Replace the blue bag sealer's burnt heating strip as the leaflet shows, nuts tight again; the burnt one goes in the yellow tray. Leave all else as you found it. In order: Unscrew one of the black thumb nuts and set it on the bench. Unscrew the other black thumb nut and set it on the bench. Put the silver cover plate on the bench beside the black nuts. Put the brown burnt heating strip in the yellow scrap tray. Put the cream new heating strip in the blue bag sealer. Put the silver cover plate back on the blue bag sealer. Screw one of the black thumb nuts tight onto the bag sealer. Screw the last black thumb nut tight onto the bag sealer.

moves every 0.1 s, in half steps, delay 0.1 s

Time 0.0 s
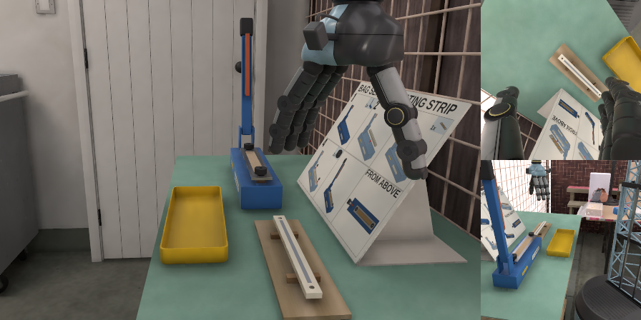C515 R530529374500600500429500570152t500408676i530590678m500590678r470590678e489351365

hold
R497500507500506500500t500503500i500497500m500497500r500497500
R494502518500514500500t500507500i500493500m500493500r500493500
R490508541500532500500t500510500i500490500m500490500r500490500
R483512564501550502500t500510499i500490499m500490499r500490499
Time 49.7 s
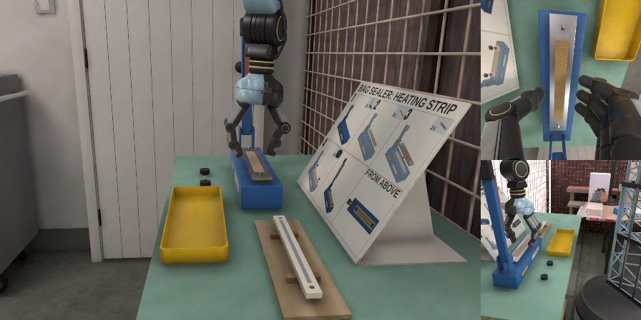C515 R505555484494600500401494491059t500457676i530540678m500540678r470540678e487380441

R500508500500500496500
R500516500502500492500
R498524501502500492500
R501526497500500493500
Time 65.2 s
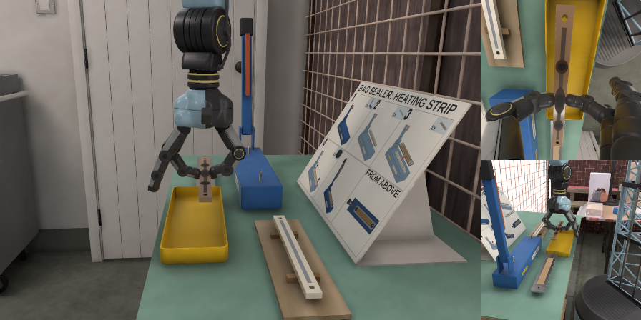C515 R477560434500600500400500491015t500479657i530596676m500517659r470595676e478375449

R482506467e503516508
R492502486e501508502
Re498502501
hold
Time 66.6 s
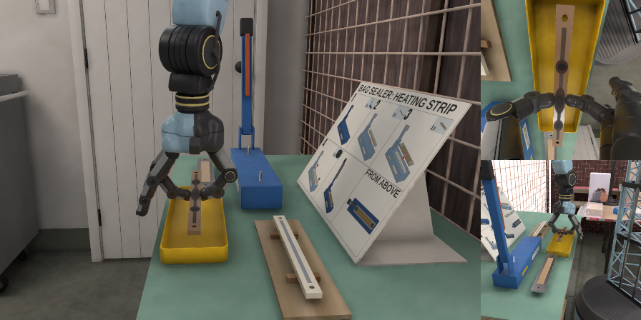C515 R474569428499599511400500491015t500479657i530596676m500517659r470595676e488387445

R500530500
R499526498t500510495i500499500m500483491
R500514500t500503498m500494497
Rt500499500i500501500m500499500
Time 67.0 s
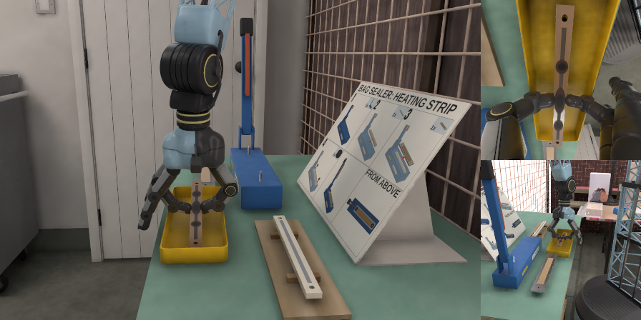C515 R474575428499599512400500491015t500479657i530596676m500517659r470595676e490395446

Ri500501500m500501500
Rt500499500
Rt500499500m500502500
R500500500t500496500m500503500
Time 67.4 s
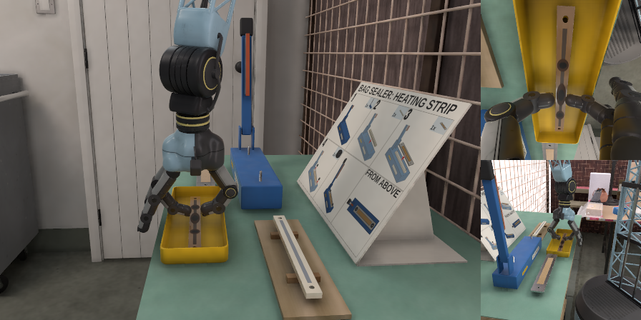C515 R474576428499599512400501491017t500477657i530597676m500517659r470595676e490395446

Rm500503500
Rt500495500m500503500
hold
R500500500m500502500
R500488500m500502500
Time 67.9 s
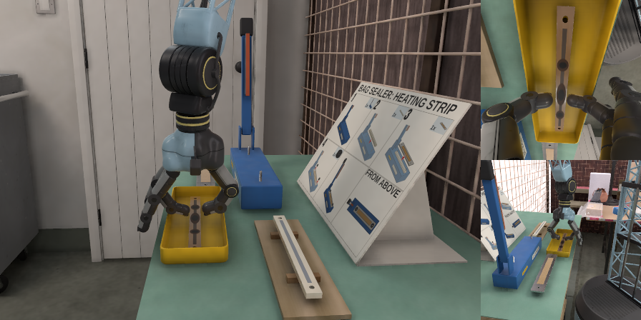C515 R474576428499599512400501491023t500474656i530596676m500521659r470595676e490395447

R500474500t500498501
R501450502493500500500t500501501i500510494r500511494
R501436502486500499500t500502501i500516491r500519489
R498442504483500499500i500516490m500501501r500520488
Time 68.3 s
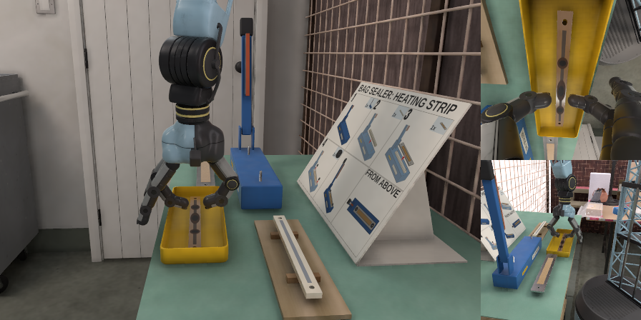C515 R474570428500599511400501491027t500472657i530598675m500522659r470597675e488389446

R499462503483500499500t500502500i500516489r500518488
R501482502i500513490r500511492
Rt500501500i500510492r500508494
Ri500506495r500505496
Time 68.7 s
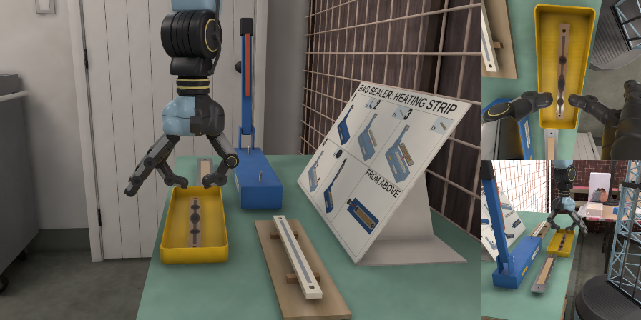C515 R474561428500600501400500490025t500474658i530618662m500523660r470620661e479379451

hold
hold
Rt500492508i500496503m500508507r500495504
Rt500475518i500485511m500529518r500485511
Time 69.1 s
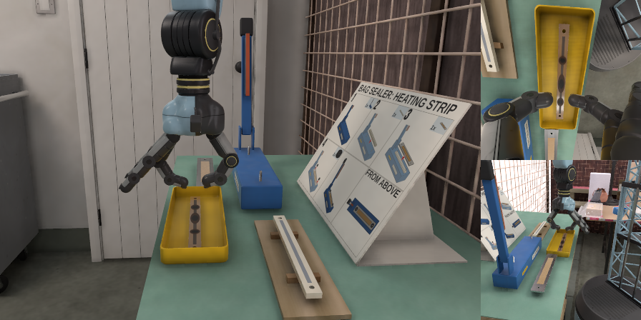C515 R474561428500600500400500490025t500475658i530624657m500523660r470625657e479379451

Rt500450521i500475517m500552519r500475517
Rt500445512i500472517m500557510r500472516
Rt500459503i500479511r500479511
Rt500476497m500519497
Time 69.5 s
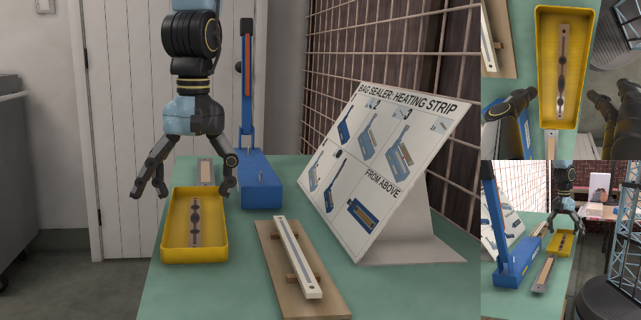C515 R474562428500600500400500490114t500433680i530602673m500571681r470602673e479379451

Rt500487496
hold
R501500497t500498498i500498500m500499499r500498500
R511500491t500504499i500495500m500496499r500494500
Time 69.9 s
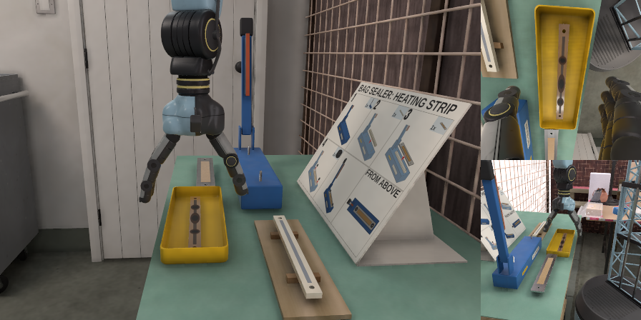C515 R474562428500600500400500490152t500409676i530591678m500589678r470591678e479379451

R523500481t500508500i500492500m500492500r500492500
R536502471t500510500i500490500m500491500r500490500
R543504464t500510500i500489500m500490500r500490500
R546504464t500509500i500489500m500489500r500489500e539500445
